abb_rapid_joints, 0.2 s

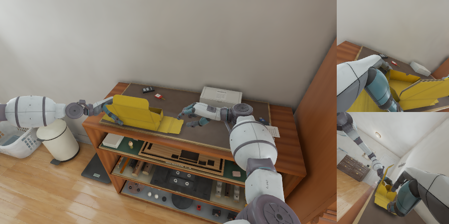R joints 96 49 -69 64 159 -78 -95, 808 -248 77, 0 72 -69, -2 69 72, 22, tips 19 29 153, 25 88 156, 8 54 92. L joints 111 53 -103 99 117 1 34, 816 74 44, 4 -90 -44, -100 -2 -5, 107, tips 18 12 151, 30 -117 157, 6 -112 155. Torso joints 389. Base. Camera 193 -401 715, 69 26 -68, 31 -95 -5
T_ROB_R: MoveAbsJ [96.2,48.7,-69.5,63.6,159.0,-77.5,-94.9], vmax, fine, tool0;
T_ROB_R: g_MoveTo 21.6;
T_ROB_R: Set_thumb [19.5,29.1,153.0];
T_ROB_R: Set_index [24.8,87.9,156.1];
T_ROB_R: Set_middle [8.4,54.4,92.1];
T_ROB_L: MoveAbsJ [110.9,52.6,-103.1,99.2,117.5,1.4,34.5], vmax, fine, tool0;
T_ROB_L: g_MoveTo 106.7;
T_ROB_L: Set_thumb [17.9,12.2,151.0];
T_ROB_L: Set_index [29.5,-117.4,156.8];
T_ROB_L: Set_middle [6.0,-112.3,155.0];
Set_torso [389.5];
Set_base [0.0,0.0,0.0];

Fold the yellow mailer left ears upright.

T_ROB_R: MoveAbsJ [95.8,48.9,-69.0,63.4,159.2,-77.9,-95.1], vmax, fine, tool0;
T_ROB_R: g_MoveTo 26.2;
T_ROB_R: Set_thumb [20.1,25.6,152.9];
T_ROB_R: Set_index [23.8,90.3,155.4];
T_ROB_R: Set_middle [8.4,54.6,92.5];
T_ROB_L: MoveAbsJ [101.2,53.6,-90.5,98.9,115.6,-2.3,33.1], vmax, fine, tool0;
T_ROB_L: g_MoveTo 92.8;
T_ROB_L: Set_thumb [15.8,-3.7,154.0];
T_ROB_L: Set_index [29.5,-113.4,157.8];
T_ROB_L: Set_middle [6.4,-95.0,153.1];
Set_base [0.0,0.1,0.0];
